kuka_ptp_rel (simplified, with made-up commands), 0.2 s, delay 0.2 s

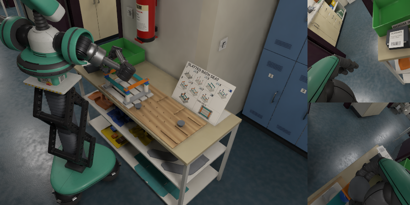R joints 30 43 -50 99 77 -62 -49, 401 -104 173, -1 -1 -100, 13 99 -1, 29, tips 14 24 124, 24 69 125, 6 66 123, -10 41 57, -21 41 52. L joints 28 121 -54 138 58 -26 54, 328 377 331, 0 0 -100, -100 -1 0, 96, tips 15 12 123, 21 -106 124, 4 -106 125, -13 -107 122, -28 -104 102. Torso joints 420. Base. Camera -978 -984 1220, 72 26 -65, 35 -94 2

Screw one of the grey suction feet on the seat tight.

R: PTP_REL {A1 -7.91, A2 -5.00, A3 4.65, A4 5.76, A5 -24.31, A6 -6.37, A7 28.92}
R: GRIP(13.8)
R: SET_thumb({thumb_x 1.2, thumb_y 0.0, thumb_z 0.1})
R: SET_ring({ring_x 0.4, ring_y 2.4, ring_z -1.5})
L: PTP_REL {A1 -0.06, A2 0.29, A3 0.20, A4 0.02, A5 0.54, A6 0.16, A7 -0.32}
SET_torso({t1 -1.4})
